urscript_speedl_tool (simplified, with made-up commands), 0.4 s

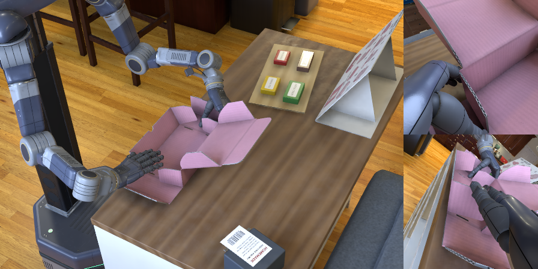R -250 1296 1206, 24 93 29, 60 -37 71, 29, tips 55 104 74, 27 144 97, 4 153 102, -18 145 98, -40 123 85. L -15 1294 1424, -26 85 -45, -62 21 76, 96, tips 17 13 123, 21 -99 126, 4 -106 125, -12 -106 122, -28 -105 102. Base. Camera 1320, -3 68 74, 100 4 0

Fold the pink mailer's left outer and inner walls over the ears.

right: speedl(in_tool([-0.003, 0.001, 0.005, 0.00, 0.00, 0.00]), a=5)
right: rq_move(176)
right: set_thumb([0.000, 0.000, 0.000])
right: set_index([0.000, 0.000, 0.000])
right: set_middle([0.000, 0.000, 0.000])
right: set_ring([0.000, 0.000, 0.000])
right: set_little([0.000, 0.000, 0.000])
left: speedl(in_tool([0.000, 0.000, 0.000, 0.00, 0.00, 0.00]), a=5)
left: rq_move(32)
left: set_thumb([0.004, -0.002, 0.000])
left: set_index([-0.002, -0.002, -0.003])
left: set_middle([0.000, 0.000, 0.000])
left: set_ring([0.000, 0.000, 0.000])
left: set_little([0.000, 0.000, 0.000])
set_base([0.000, 0.000, 0.000])
